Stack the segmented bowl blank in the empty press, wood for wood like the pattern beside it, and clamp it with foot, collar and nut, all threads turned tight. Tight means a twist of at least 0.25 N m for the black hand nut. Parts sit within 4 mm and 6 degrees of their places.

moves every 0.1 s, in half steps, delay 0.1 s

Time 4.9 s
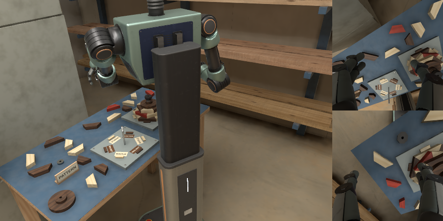C530 R518672623500600500411500455126t500425646i512574647m488574647e561639561 L386655616500600500595500531097t500559646i512445647m488445647e416623546

L437548436500534500500t500494500i500511500m500511500
L437548436500536500500t500493500i500511500m500511500
L437548433500540500500t500492500i500511500m500511500
L437546433500542500500t500491500i500505500m500505500
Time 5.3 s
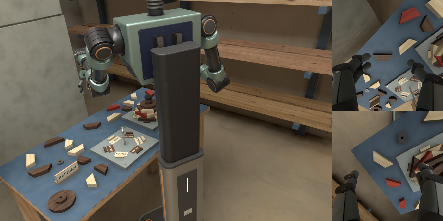C530 R518672623500600500411500455126t500425646i512574647m488574647e561639561 L372666603500600500600500504077t500552646i512458647m488458647e406629533

L437546433500542500500t500491500i500505500m500505500
L436546431500542500500t500491500
L439544431500542500500t500492500
L440542433501540501500t500497499i500506499m500506499
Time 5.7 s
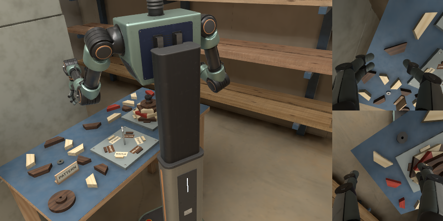C530 R518672623500600500411500455126t500425646i512574647m488574647e561639561 L358677588501600499596499472061t500541646i512463647m488463647e396631519

L439544431501542501500t500497500i500501500m500501500
L439544431500540500500t500494499i500504499m500504499
L442542432500538500500t500498500i500498500m500498500
L440542430500536500500
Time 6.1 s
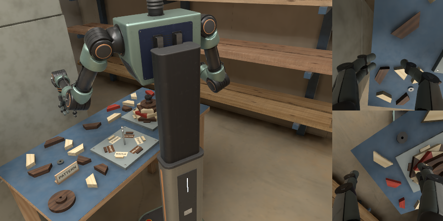C530 R518672623500600500411500455126t500425646i512574647m488574647e561639561 L344687574500600500583499444052t500536645i512467646m488467646e388629507

L439540429501534501500
L443538430501530501500
L448534436500524500500
L458528447500518500500
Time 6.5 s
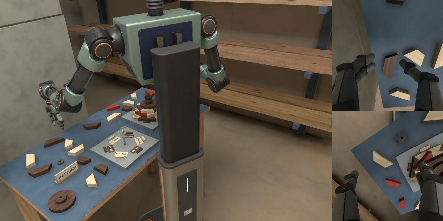C530 R518672623500600500411500455126t500425646i512574647m488574647e561639561 L331696559500600500567500426054t500536646i512465646m488465646e382626499

L467522457500514500500
L479516470499510501500
L490508482
L496502490
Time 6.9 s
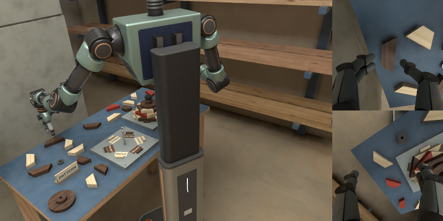C530 R518672623500600500411500455126t500425646i512574647m488574647e561639561 L324701551501600499560499420054t500536646i512465646m488465646e380624497

L500498497501500501500
hold
hold
hold
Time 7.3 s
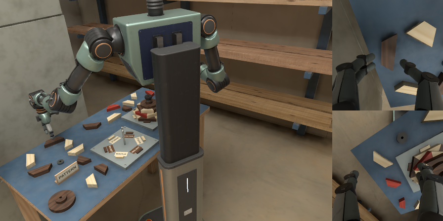C530 R518672623500600500411500455126t500425646i512574647m488574647e561639561 L323701550500600500560500420054t500536646i512465646m488465646e380624497

hold
L504496499
L506496497
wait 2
L501496499
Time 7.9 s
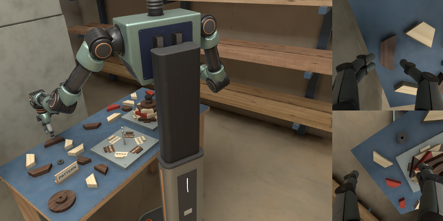C530 R518672623500600500411500455126t500425646i512574647m488574647e561639561 L324701550500600500560500420054t500536646i512465646m488465646e380624496

hold
L501504499
L503518500
L504530502500502500500
L506542500
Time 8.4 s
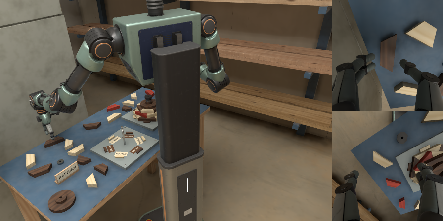C530 R518672623500600500411500455126t500425646i512574647m488574647e561639561 L324705550500600500559500419055t500536646i512465646m488465646e381625499

L504540499t500492500i500508500m500508500
L501526499t500498500i500501500m500501500
L501512499500500500500t500494499i500504500m500504500
Lt500495500i500505500m500505500
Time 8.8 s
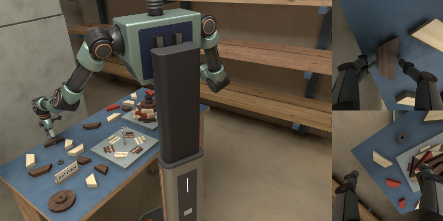C530 R518672623500600500411500455126t500425646i512574647m488574647e561639561 L324712550500600500559499419047t500532646i512468647m488468647e381625503

L501498499i500505500m500505500
Lt500496500i500505500m500505500
Lt500499500i500501500m500501500
Lt500496499i500503499m500503499
